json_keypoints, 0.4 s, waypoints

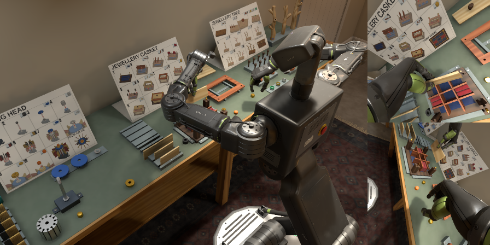R 373 -284 127, 2 1 -100, 65 76 2, 18, tips 15 24 124, 16 70 126, 6 43 74, -10 40 66, -22 39 59. L 547 -2 157, -25 -2 -97, -97 -5 25, 3, tips 14 -34 125, 24 -50 126, 6 -55 125, -10 -41 64, -22 -39 58. Base. Camera -391 886 1125, 56 -50 -67, -67 -74 -1
{"right": {"points": [370.9, -285.3, 247.4, 360.6, -299.0, 127.1, 385.5, -269.9, 127.7], "thumb": [15.3, 23.6, 124.4], "index": [15.6, 70.5, 125.9], "middle": [6.1, 43.3, 74.1], "ring": [-9.8, 40.5, 66.2], "little": [-21.6, 39.4, 59.3]}, "left": {"points": [576.5, -0.1, 273.6, 535.7, -3.0, 160.2, 558.1, -1.8, 154.5], "thumb": [13.8, -34.5, 125.0], "index": [23.5, -50.3, 125.6], "middle": [6.3, -55.0, 125.2], "ring": [-9.7, -40.7, 64.1], "little": [-21.5, -38.9, 57.8]}, "base": [0.0, 0.0, 0.000]}

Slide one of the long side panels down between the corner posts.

{"right": {"points": [370.9, -285.1, 247.4, 360.7, -298.8, 127.1, 385.4, -269.9, 127.7], "thumb": [15.2, 24.2, 124.3], "index": [15.5, 70.1, 125.8], "middle": [5.7, 43.9, 73.8], "ring": [-9.8, 40.5, 66.4], "little": [-21.4, 39.4, 59.4]}, "left": {"points": [578.0, -1.2, 250.8, 537.4, -4.6, 137.5, 556.7, -3.6, 132.3], "thumb": [14.9, -38.8, 124.0], "index": [23.7, -52.0, 125.4], "middle": [6.3, -53.1, 124.2], "ring": [-9.7, -40.7, 63.6], "little": [-21.3, -38.9, 57.7]}, "base": [0.0, 0.1, 0.000]}
